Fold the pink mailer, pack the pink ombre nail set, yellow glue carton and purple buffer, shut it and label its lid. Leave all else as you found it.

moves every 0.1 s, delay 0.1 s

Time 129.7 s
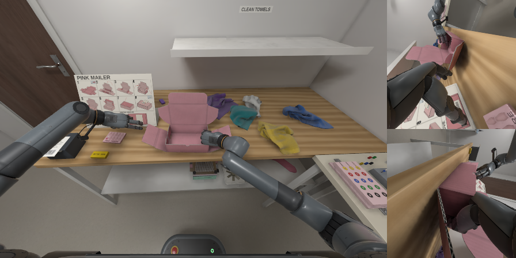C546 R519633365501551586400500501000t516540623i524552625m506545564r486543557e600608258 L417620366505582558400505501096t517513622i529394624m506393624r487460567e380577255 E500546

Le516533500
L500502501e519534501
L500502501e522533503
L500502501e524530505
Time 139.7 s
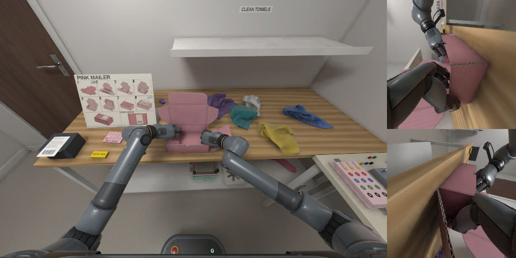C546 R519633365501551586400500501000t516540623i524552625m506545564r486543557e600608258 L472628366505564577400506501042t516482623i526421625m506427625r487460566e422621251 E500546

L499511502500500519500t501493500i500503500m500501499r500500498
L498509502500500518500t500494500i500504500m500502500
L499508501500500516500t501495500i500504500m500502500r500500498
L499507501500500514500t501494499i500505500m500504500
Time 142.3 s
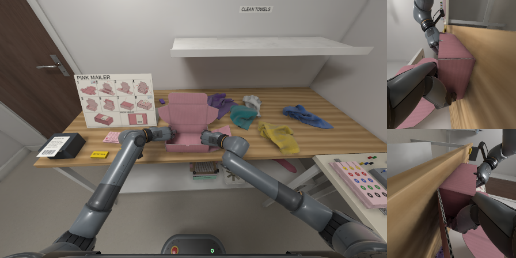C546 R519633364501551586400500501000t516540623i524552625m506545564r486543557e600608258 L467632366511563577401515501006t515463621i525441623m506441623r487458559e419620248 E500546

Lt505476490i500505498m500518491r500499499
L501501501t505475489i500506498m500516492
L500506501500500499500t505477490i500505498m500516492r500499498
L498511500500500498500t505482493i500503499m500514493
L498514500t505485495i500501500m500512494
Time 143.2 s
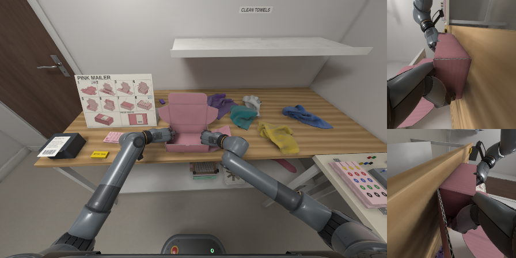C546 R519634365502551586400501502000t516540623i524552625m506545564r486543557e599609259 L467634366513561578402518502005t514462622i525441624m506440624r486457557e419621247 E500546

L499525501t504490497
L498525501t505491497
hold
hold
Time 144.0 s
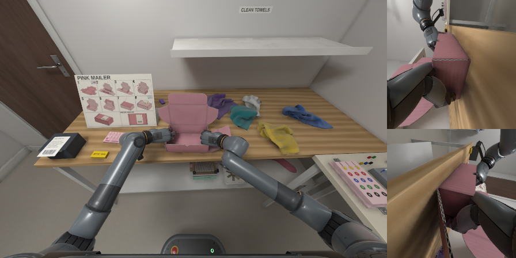C546 R518633364502551586400501502000t517538624i524554626m506545564r486543557e599609259 L467635366513563577402518501005t513463622i525442623m506440625r486457556e419621248 E500546

R500473499t499499499i500501499 L498519501500500501500t504491498m500508497
R501469500501499500500t499498499i500502499 L499518501
R509468503496500501500t500492499i501508499m500499504r500499504
R517470506491500502500t500487500i501513500m500499507r500499505 L498516501
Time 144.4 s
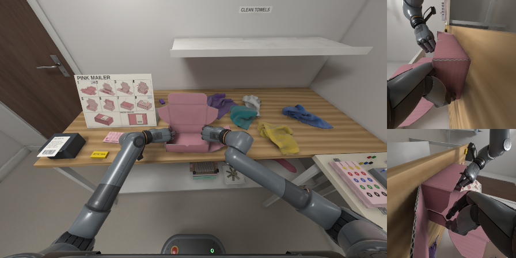C546 R519621363502550587400501501000t516536623i524556625m506545564r486543557e603605260 L467635366513563576402518501005t513463622i525442624m506440625r486457556e418620248 E500546

R526476509486499502500t501484500i502516500m500499507r500499505e528457516 L498515501e505502496
R534483511483499503500t500483501i501517501m500500506r500499505 L498514501
R542488510483500503500t500482500i501517500m500500504r500499505 L498513501
R547492509485500502500t500483500i502516500m500501503r500499504 L498512501
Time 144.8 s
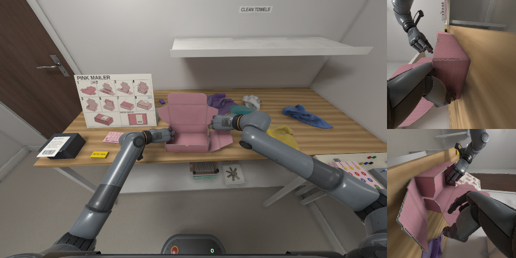C546 R532612365499566575400498501025t517518624i526575625m506543572r487541564e614588265 L467635366513563576402518501005t514463622i525442624m506440625r486457556e419621247 E500546

R549500504491500502500i501511500 L498511501
R550507500496500501500m500500501
R550516498495500501500 L498509501
R547520500493500501500
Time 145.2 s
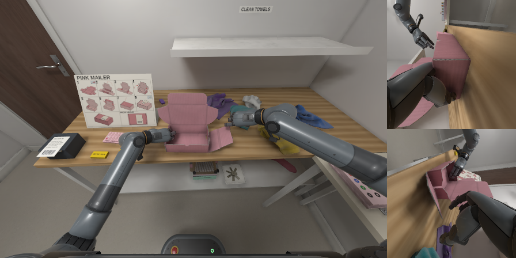C546 R554612366498574567400497501046t517504623i527589625m506544575r487540566e623572261 L467635366512563576402518501005t514462622i525441624m506440625r486457556e419621247 E500546

R540521501491500501500 L499508502
R532518501491500501500 L498507501
R517511501494500501500
R505505501
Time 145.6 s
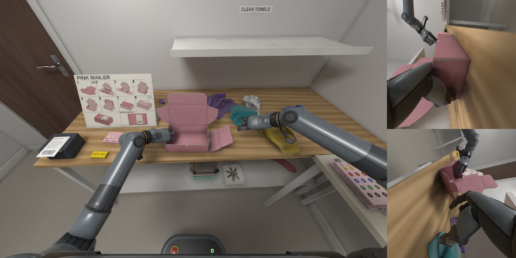C546 R570620365497581558400495502046t517503623i527589625m506544575r487540566e624570257 L467635365512563576402518501005t514462622i525441624m506440625r486457556e419621247 E500546

R500501500 L499507501
hold
hold
Rt500498500i500503500m500500504
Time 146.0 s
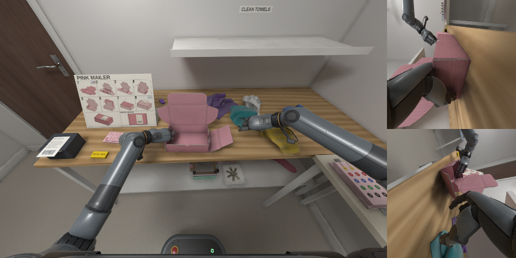C546 R571620365496582557400495502046t517503623i527589625m506544575r487540566e624570257 L467635365512563576402518501005t514462622i525441624m506440625r486457556e419621247 E500546

Rt500493500i501509500m500506522
Rt500488500i501511500m500529543
Rt500487499i501513498m500552543
Rt500491498m500555526
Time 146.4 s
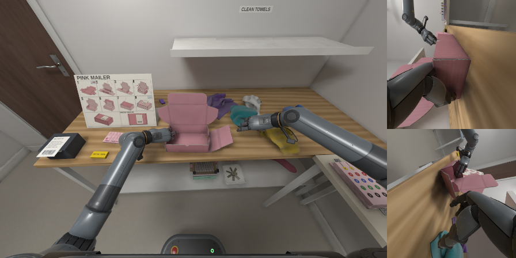C546 R571621365497582557400495502068t516494624i528599625m506558609r487540566e624570257 L467635365512563576402517501005t514462622i525441624m506440625r486457556e419621247 E500546

Ri501505499m500538507
hold
Ri500501500m500506499
hold
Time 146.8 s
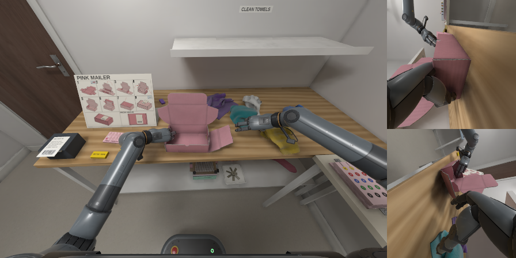C546 R571621365497582557400495502096t516488622i529606623m506606625r487540566e624570257 L467635365512563576402517501005t514463622i525441624m506440625r486457556e419621247 E500546

hold
hold
Re497514498
Re493529496
R500502502e489536496
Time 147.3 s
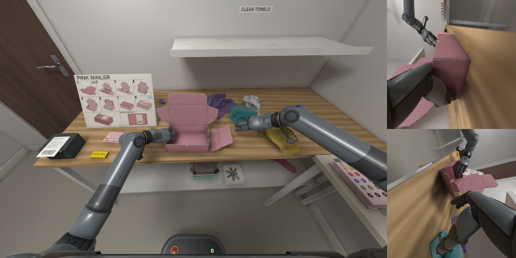C546 R571620365496582557400495501096t516488622i529606623m506607624r487540566e624572257 L467634365512563576402518501005t514463622i525441624m506440625r486457556e419621247 E500546

Re486537497
R500501501e483537498
Re479537499
R500501501e476535501
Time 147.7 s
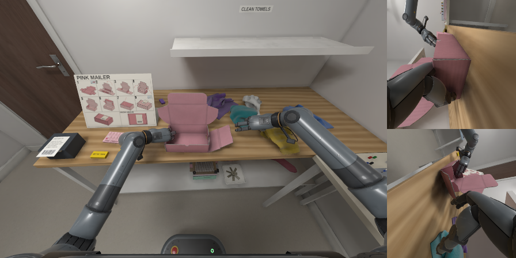C546 R571620365496582557400494501096t516487622i529606623m506607624r487540566e618588255 L467634365512563576402517501005t514463622i525441624m506440625r486457556e419621247 E500546

Re473534502
R500502501e471532504
Re474526505
hold
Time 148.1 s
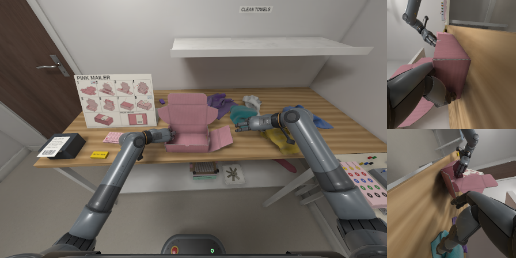C546 R571621365496582558400494501096t516487622i529606623m506607624r487540566e607603256 L467635365512563576402517501005t514463622i525441624m506440625r486457556e419621247 E500546

hold
hold
hold
hold
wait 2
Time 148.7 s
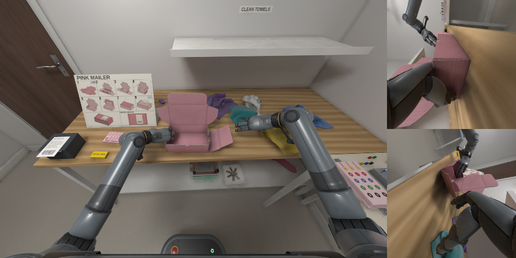C546 R571621365496582558400495501096t516487622i529606623m506607624r487540566e604606256 L467635365512563576402518501005t513462622i525442623m506440625r486457556e419621247 E500546

hold
hold
hold
hold
hold
hold
hold
hold
hold
hold
hold
hold
Lt502491497i500502499
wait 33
R497507502500500504500t500509502i500497501m500497500
R494513502500500508500t500515502i499492501m500491500
R493515503500500510500t500517501i499489501m500487500
R492513503500500510500t500513500i499488500m500487500
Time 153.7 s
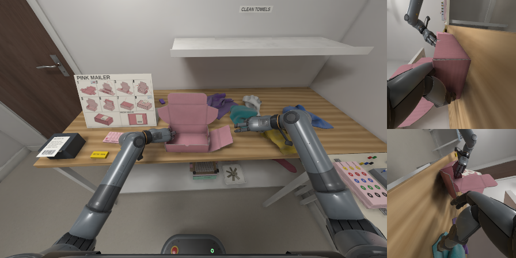C546 R569623365492581558401489501092t516495623i529602625m506604624r487540566e602607256 L467635365512563576402518501005t513462622i525442623m506440625r486457556e419621247 E500546

R487508501502501509500t500511500i499488500m500488500
R480501500505501509500t500509500i499488500m500488500
R478496500506501510500t500507500i499488500m500488500
R478493500506502510500t501510500i500499500m500499500
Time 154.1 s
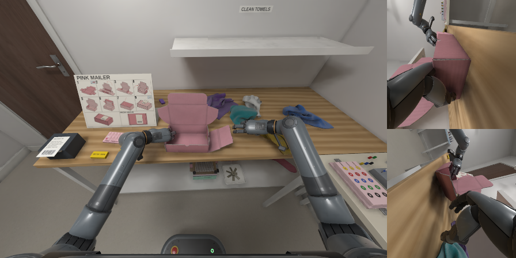C546 R563626366481577560403475502060t517511624i527587625m506587624r487540566e598611253 L467635365512563576402517501005t513462622i525442623m506440625r486457556e419621247 E500546

R479492500506502510500t501520497i500495500m500496499r500500498e483513492
R479491500506502510500t500500501i500497500m500497500r500500501
R479492500505502508500t500506499i499491499m500491499r500500499
R477493500505502507500t500490501i500499500m500497501r500500501
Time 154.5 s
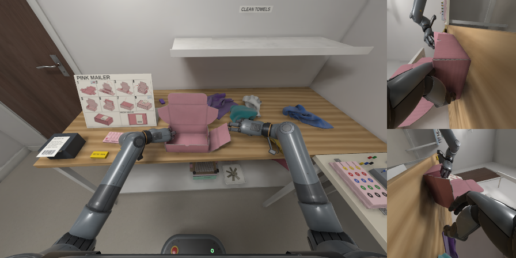C546 R554622365471568568408460501038t517525623i526579625m506581624r487540566e591616250 L467635365512563576402517501005t513462622i525442623m506440625r486457556e419621247 E500546

R476495500505502505500i500502500
R474496501505503503500i500505500m500501501
R472498501504503502500i500505500
R473498501504502502500
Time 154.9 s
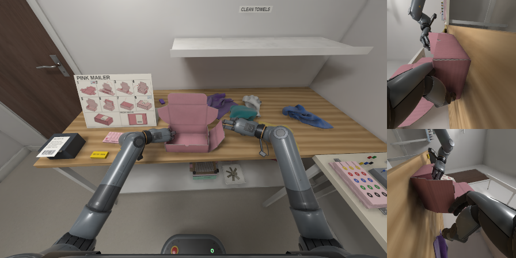C546 R544618365468559574413452501045t517516624i526577624m506578625r487540567e585620247 L467635366512563576402517501005t513463622i525442623m506440625r486457556e419621247 E500546

R475496501503501502500i500500501
R475496501501500502500i500499500
R476498501500500502500
R477501501500500502500
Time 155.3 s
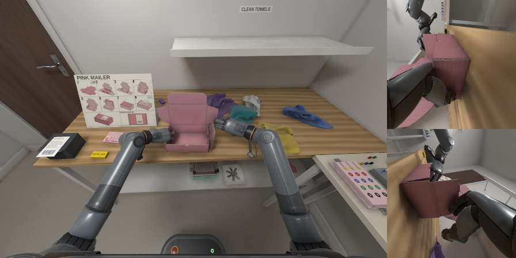C546 R533616365468555577414448501046t517515624i526578625m506578625r487540567e580622246 L467635366512563576402518501005t513463622i525442623m506440625r486457556e419621247 E500546

R478505501i500501500
R478507501
R479510501i500502501e487504499
R480513502i500504501
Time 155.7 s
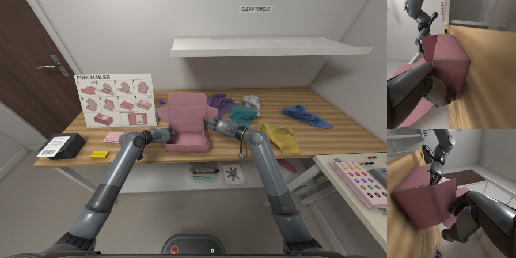C546 R524617365467555577415447501045t517515624i526575624m506578625r487540567e576623246 L467635366512563576402517501005t513463622i525442623m506440625r486457556e419621247 E500546

R481513502500500498500i501506501
R484511503500500496500i501506500
R488510503499500493500 Lt504491497i500501500m500509497
R492508502499500489500
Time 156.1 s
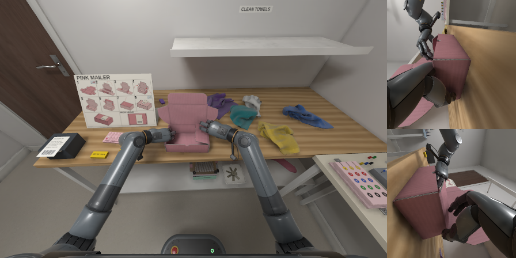C546 R516621366468555577414449501047t517515624i526579625m506578625r487540567e572624247 L467634366512563576402517501005t513463622i525442623m506440625r486457556e419621247 E500546

R494507502500500486500
R496506501500500485500
R498506501499500486500i500499500
R499505501499500489500
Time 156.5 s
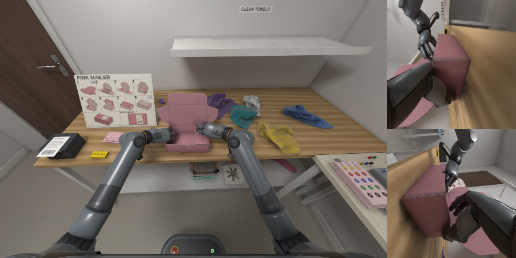C546 R514624366479560577406466501048t517515624i527581625m506578625r487540567e572624249 L467634366512563576402517501005t514463622i525442624m506441625r486457556e419621247 E500546

R499503501500500494500i500498500
Ri500498500
Ri500497500
hold
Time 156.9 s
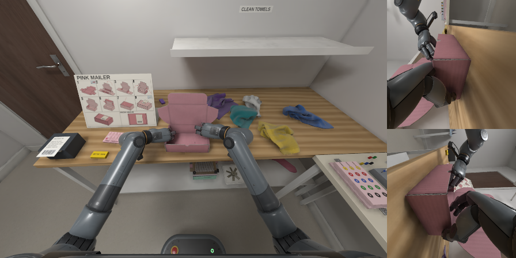C546 R514625366485562577403475501048t517515624i527581625m506578625r487540567e572624251 L467634366512563576402517501005t514463622i525442624m506441625r486457556e419621247 E500546

hold
Ri500498500
R499502502
Ri500497500
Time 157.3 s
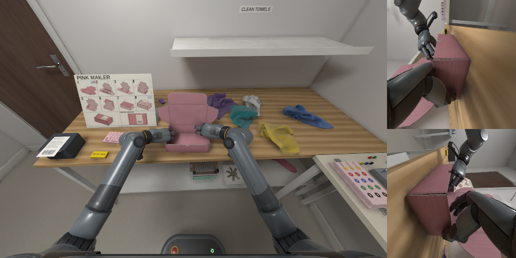C546 R514625366485562577403475501047t517515624i527579625m506578625r487540567e572624251 L467634366512563576402517501005t514463622i525442624m506441625r486457556e419621247 E500546

hold
hold
R499505502499500492500i500499500m500495500e495500504
R498509502499500484500i500500499
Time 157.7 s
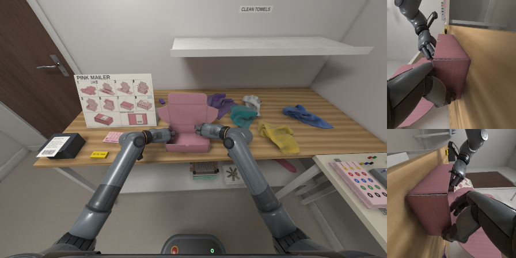C546 R514625366485562577403475501047t517515624i526578625m506578625r487540567e572624251 L467634366512563576402517501005t514463622i525442624m506441625r486457556e419621247 E500546

R498510501499500481500m500494500
R500511501499500481500m500497500
R501511501499501481500t500507499i500496500m500498499r500500499
R502510501500501481500t500508499m500498499r500500498
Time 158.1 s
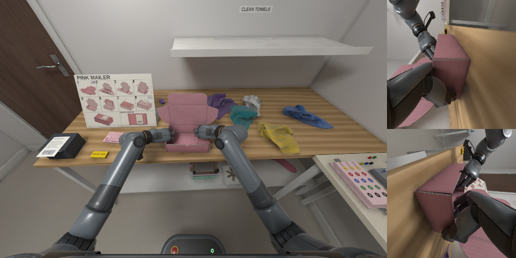C546 R514629366501564577400500501044t517515624i526578624m506572625r487540567e571623255 L467634366512563576402517501005t514463622i525442624m506441625r486457556e419621247 E500546

R502509501500500482500i500496500
R502508501499500483500t500504500i500497501m500498500
R501507501499500485500t500504500i500497500m500497500r500500499
R501505502499500488500t500504500i500496500r500500499e496498507
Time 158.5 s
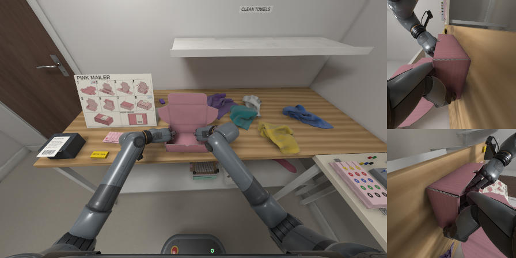C546 R516632366518562576404527501033t517522623i526574624m506570624r487540565e571621259 L467634366512563576402517501005t514463622i525442624m506441625r486457556e419621247 E500546

R500504502499500493500t500505500i500496500m500496500r500500498
Ri500496500
Rt500505499i500495499m500497499r500501498
Rt500506499m500498499r500501498
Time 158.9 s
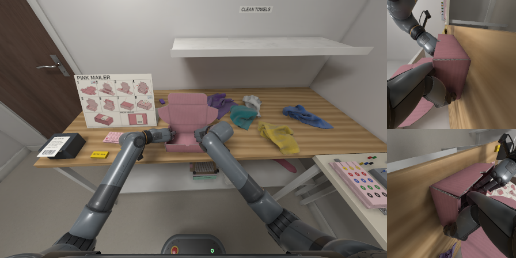C546 R516633366525560576407537501028t517525623i526572624m506565624r487540563e569621262 L467635366512563577402517501005t514463622i525442624m506441625r486457556e419621247 E500546

Rt500507498i500495499m500498499
Rt501509498i499493499m500497499
Rt501510498i499492499m500497499
Rt501511498m500497500
R501502501500500501500t501512498i499491499m500498500
R503501501500500506500t501514497i499490498m500497499
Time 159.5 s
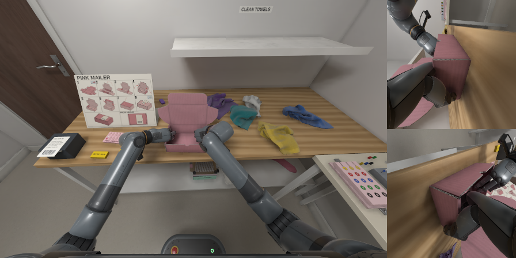C546 R516633366525560576407537501024t517526623i526572624m506561622r487541561e569621262 L467635366512563577402517501005t514463622i525442624m506441625r486457556e419621247 E500546

R505499501501500512500t501515497i499488498m500496499
R506498501501500516500t501515496i499487498m500494498
R506497501500500518500t502515495i499487497m500492497
R506497502500501519500t502515496i499487497m500490497
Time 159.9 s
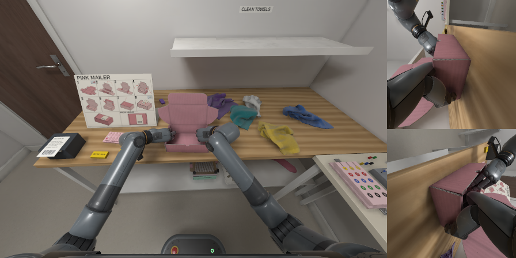C546 R517633366515563576403522501020t516530623i526570625m506562623r487541561e571622258 L467635366512563576402517501005t514463622i525442624m506441625r486457556e419621247 E500546

R505498502501501519500t503515496i499487497m500489496
R504499501501500519500t503515496m500488495r500500499 Lt503491498m500509496
R504499501501500518500t503517495i499487497m500486494
R503499502501501512500t504518494m500485493e499502491
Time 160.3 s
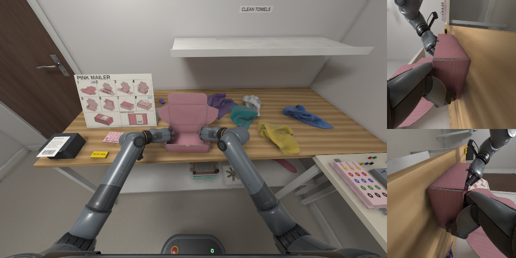C546 R518632366497565576400495501015t516532622i525566625m506561624r487541561e574623252 L467635366512563576402518501005t514463622i525442624m506440625r486457556e420621247 E500546

Rt505519494i499489497m500484493
R501499501t505520493i499489496m500483492
hold
R501500501500500501500t505522492i499491497m500483491r500500499
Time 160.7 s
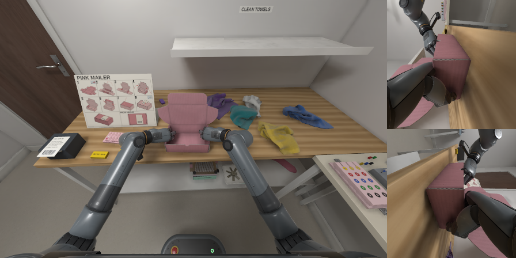C546 R518632366492564577401485501009t515535622i525560624m506560624r487541560e573623250 L467635366512563576402518501005t514463623i525442624m506441625r486457556e419621247 E500546

hold
Rt505522491m500485493
R501506501500500501500t506523490i499493498m500484492r500501498
R501511500500500502500t505519493i500495499m500486493
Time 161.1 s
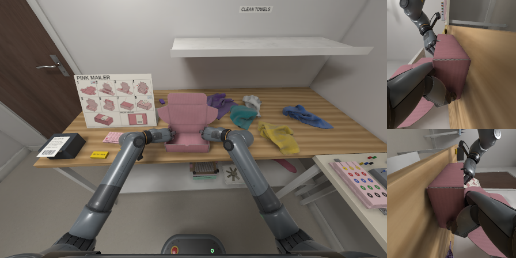C546 R518632366491564577401485501004t516537622i524557623m506558624r487541559e574623250 L467635365512563576402518501005t514463623i525442624m506441625r486457556e419621247 E500546

R501513500t505515495i500497499m500487494r500501498
R501517501t505512496i500498499m500488494
R501519501t506510497i500499500m500488495 L498507501
R501521501t504510497i500496499m500491497
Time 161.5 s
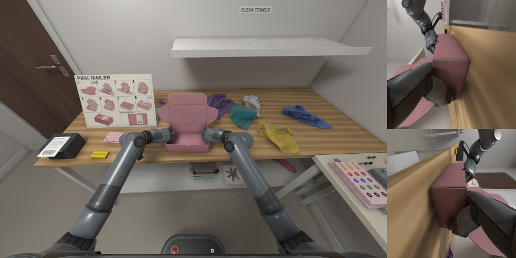C546 R519633366490562578402483501004t514537621i524557623m506559624r486543557e574623250 L467635366512563577402517501005t514463623i525442624m506441625r486457556e419621248 E500546

R501522501t504510497
R501524501t504509497i500497499m500492497
hold
R502523501t505508498
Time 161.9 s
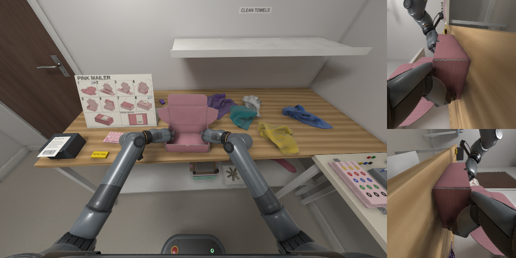C546 R518635367490563577402482501005t513537622i524557623m506559625r486543557e574624250 L467635366512563577402517501005t514463623i525441624m506440625r486457556e419621248 E500546

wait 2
Ri500498499 Lt501495499i500501500m500505498
Lt500501500i500501500m500501500
Li500499500m500499500
L499507502t500502500i500498500m500499500
Lt500502500i500497500m500498500
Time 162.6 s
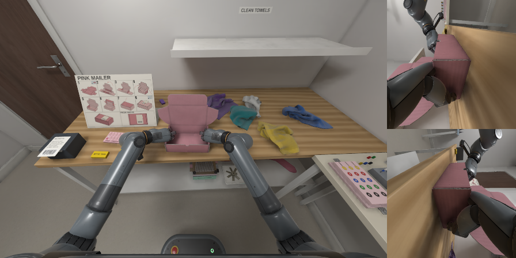C546 R519635367490563577402482502005t514536622i524557623m506559625r486543557e574624250 L467635366512563577402517501008t513464623i525441624m506439626r486457556e420621248 E500546

Lt500503500i500497500m500498500
Lt502509500i501491500m500491499r500501504
Lt503511501i501490501m500491499r500501505
Li501493500r500501504
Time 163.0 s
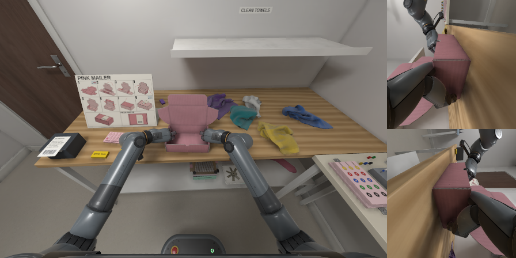C546 R519635367490563577402482502005t514536622i524557623m506559625r486543557e574623250 L467635366512564576402517501016t514468623i525436624m506435625r486458557e420621248 E500546

Lm500498500r500503505
L500507502t501502500i500499500r500502506
Lr500502506
L500500502r500500506
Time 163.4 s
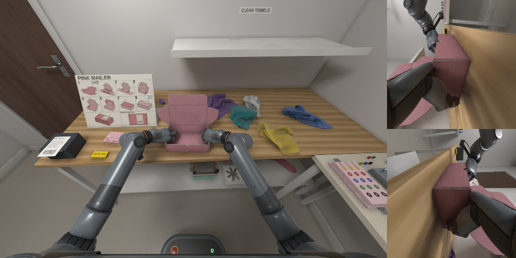C546 R519635367490563577402482502005t514536622i524557623m506559625r486543557e574624250 L467635366512563577402517501031t516476624i526429624m506429625r487461563e420621248 E500546

L500488502t500501500r500499505
L500475503
L501467503r500499499
L501468503
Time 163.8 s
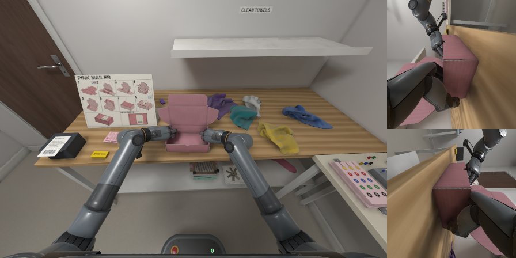C546 R519635366490563577402482501005t514536622i524557623m506559625r486543556e575623250 L467628366512563577402517501032t517477624i526429624m506429625r487460569e419620249 E500546

L500471504r500500498e499497510
L500481504
L501492504
hold
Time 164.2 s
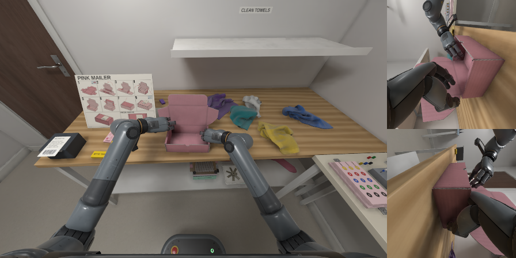C546 R519635367490563577402482501005t514536622i524557623m506559625r486543556e575623250 L467616366512563577401517501032t517477624i526429624m506429625r487460567e418619253 E500546

hold
hold
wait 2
L501504504
L501505506
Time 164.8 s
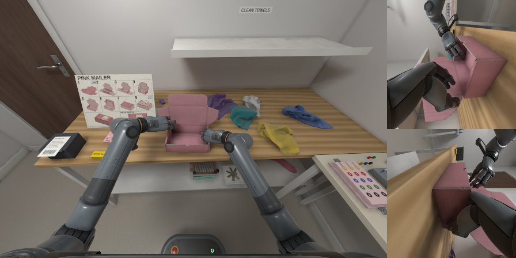C546 R519635367490563577402482501005t514536622i524557623m506559625r486543556e575623250 L467615366512563577401517501032t517477624i526429624m506429625r487460567e417619253 E500546

L501505506
hold
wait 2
Lt500502500i500497501m500499500
Lt500511501i501488502m500492501r500501507
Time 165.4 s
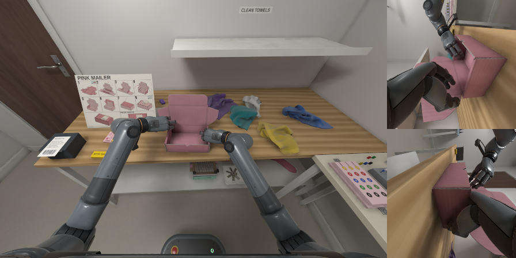C546 R519635367490563577402482501005t514536622i524557623m506559625r486543556e575623250 L467616367512563577401517501032t517477624i526428624m506429625r487460567e418619253 E500546

Lt500523501i502476501m500480502r500494531
Lt500530499i502474499m500472501r498464552
Lt500525497i502478497m500473498r495436544
Lr495440521
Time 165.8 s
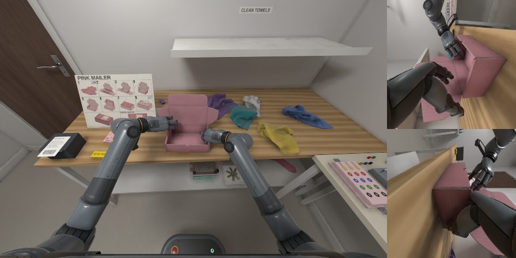C546 R519635367490563577402482501005t514536622i524557623m506559625r486543556e575623250 L467616367512563577401517501083t516503624i528402626m506405627r486443612e418619253 E500546

Lm500492498r497470502
Lr499488498
hold
hold
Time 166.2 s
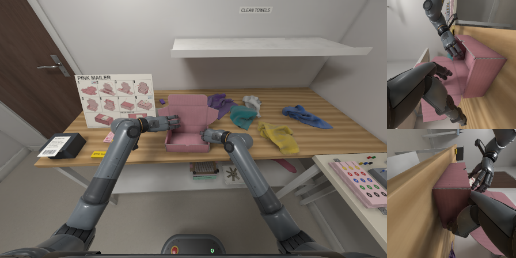C546 R519635367490563577402482501005t514536622i524557623m506559625r486543556e575623250 L467616367512563577401517501096t516512622i529394623m506393624r482396621e418619253 E500546

hold
R502522501 L489499499496495498500r500499500
R502521501 L476496494493490496500
L469495491491487495500
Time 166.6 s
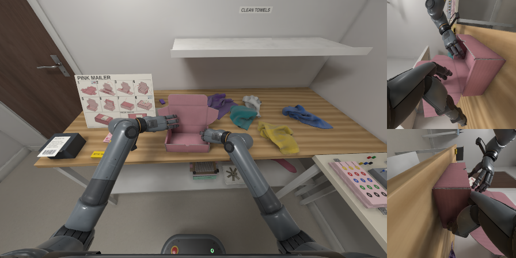C546 R519635366489563577402482501005t514536622i524557623m506559625r486543556e574623250 L464615365510565575402519496096t516513622i529394623m506393624r482393621e417619252 E500546

R502520501 L467494490490485494500
R502519501 L467493490490485494500e500503488
L467494491490485495500e501503490
R502518501 L467494491490485495500
